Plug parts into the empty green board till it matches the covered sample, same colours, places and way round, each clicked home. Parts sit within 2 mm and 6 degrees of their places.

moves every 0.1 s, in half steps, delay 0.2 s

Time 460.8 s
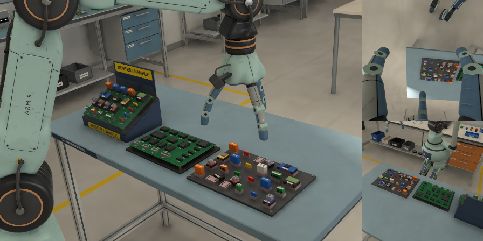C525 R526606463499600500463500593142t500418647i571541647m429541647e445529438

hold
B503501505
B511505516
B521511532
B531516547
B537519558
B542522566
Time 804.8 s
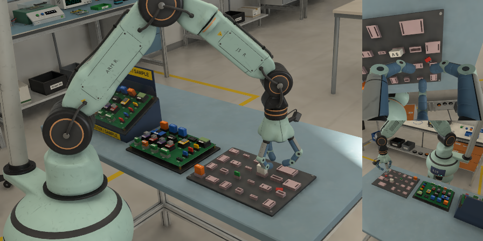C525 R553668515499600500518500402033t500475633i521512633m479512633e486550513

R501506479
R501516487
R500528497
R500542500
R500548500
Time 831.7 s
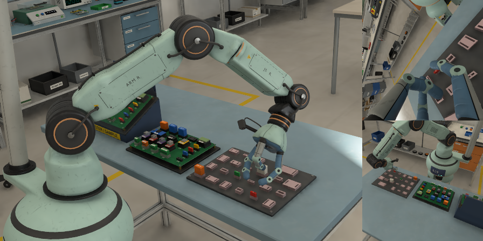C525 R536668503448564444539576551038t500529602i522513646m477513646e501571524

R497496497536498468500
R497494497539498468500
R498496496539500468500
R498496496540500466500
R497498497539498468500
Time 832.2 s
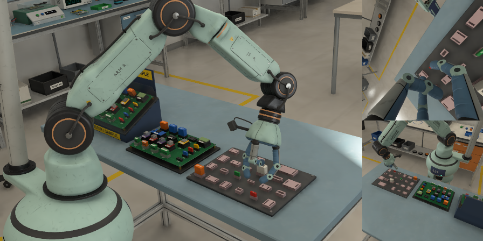C525 R535668503470590468555544571038t500529602i522513646m477513646e488552516

R497500497533498471500
R497502497530498474500
R499508499522500482500
R500512497512500490500
R501508499505500494500
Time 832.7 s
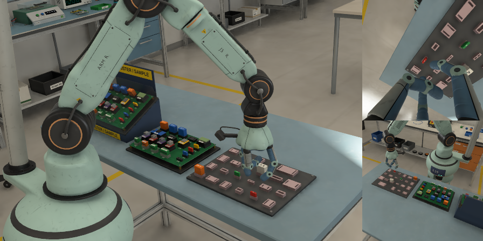C525 R535668504497600497561504579038t500529602i522513646m477513646e478542509

hold
R499500501
hold
hold
Rt500499501i501500500
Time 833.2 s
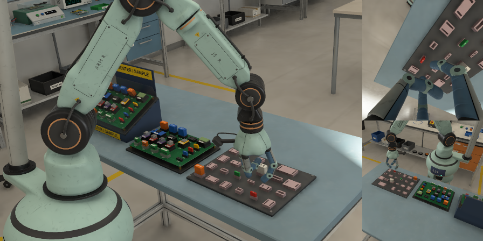C525 R535670504500600501561499579038t500529602i522513646m477513646e478542508

Rt500491517i507504503m493504503
Rt500466539i523513505m477513505
Rt500426546i537521503m463521503
Rt500408526i539522497m461522497
Rt500432506i527515495m473516495
Rt500461494
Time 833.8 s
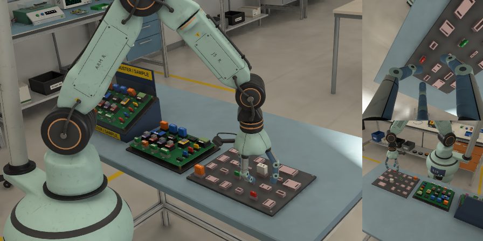C525 R535670504500600501561499579101t500457653i557533651m443533651e478542508

Ri505503498m495503498
hold
Rt500497499
Rt500499500
Rt500506500i495497500m505497500
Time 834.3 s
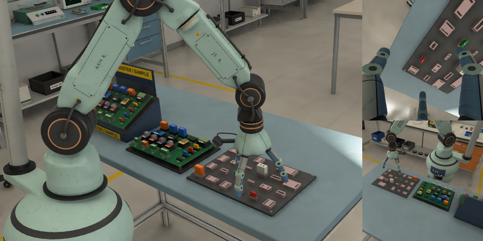C525 R535670504500600501561499579142t500418647i571541647m429541647e478542508

Rt500513500i490494500m510494500
Ri490495500m510494500
Rt500509499i491495499m509495499
Rt500506500i491495500m509495500
Rt500505500i490494500m510494500
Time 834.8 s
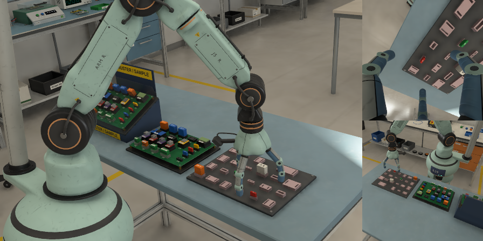C525 R535670504500600501561499579120t500431647i559534647m441534647e478542508

Rt500505500i490494500m510494500
Rt500507500i490494500m510494500
Rt500508500i490494500m510494500
Rt500508500i490494500m510494500
Rt500508500i490494500m510494500
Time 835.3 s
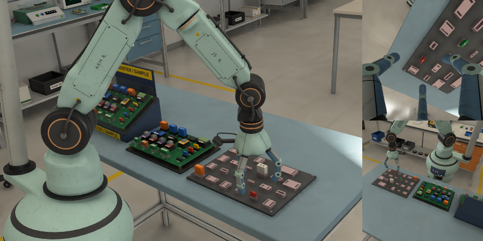C525 R535670504500600501561499579090t500442647i544525647m456525647e478542508

Rt500509500i489494500m510494500
Rt500508500i489494500m511494500
Rt500511500i489494500m511494500
Rt500512500i489494500m511494500
Rt500512500i489494500m511494500
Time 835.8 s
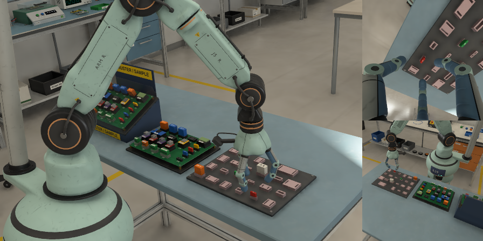C525 R535670504500600501561499579057t500456647i528516647m472516647e478542508

Rt500512500i495497500m507496500
Rt500513500i495497500m505497500
Rt500513500i496498500m504498500
Rt500502499i496497498m504497498
Rt500504498i491495496m508495496
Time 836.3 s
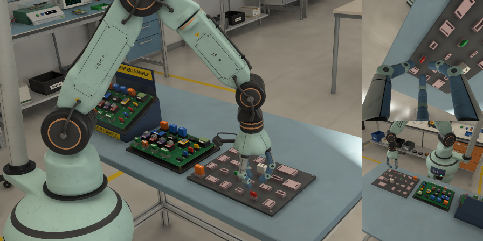C525 R535670504500600501561499579026t500476647i518510647m483510647e478542508

Rt500502499i498499499m502499499
Rt500506499i496498499m504498499
Rt500508498i494497497m506497497
Rt500507497i492495496m508495496
Rt500499502i506503503m494503503
